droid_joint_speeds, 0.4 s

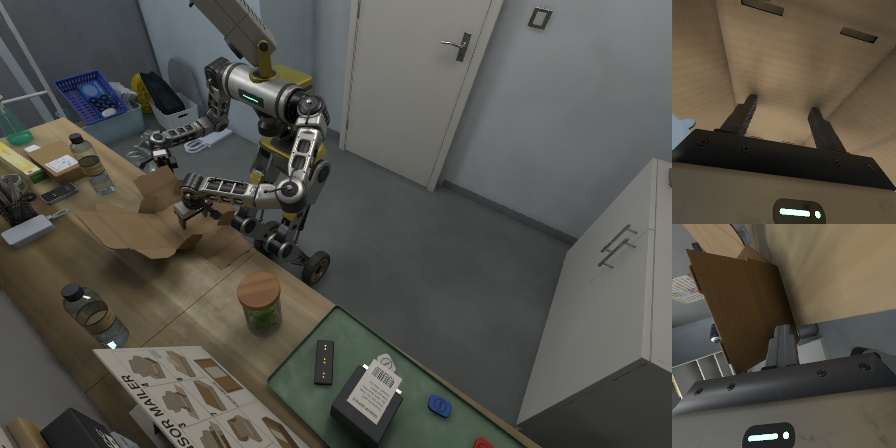R joints -13 28 8 108 99 -65 15, 388 -188 786, 43 86 -27, -11 -24 -96, 0. L joints 64 27 -78 92 79 -72 147, 441 16 769, -2 -37 -93, 100 -6 0, 72. Torso joints 330. Base. Camera 825 835 1602, -59 -37 -72, -59 81 7

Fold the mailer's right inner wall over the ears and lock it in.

[0.11, 0.10, 0.08, 0.16, -0.65, 0.45, 0.18, 0.47, 0.30, 0.24, 0.20, 0.18, 0.31, -0.42, 0.01, 0.14, -0.001, 0.000, 0.000, 0.000]
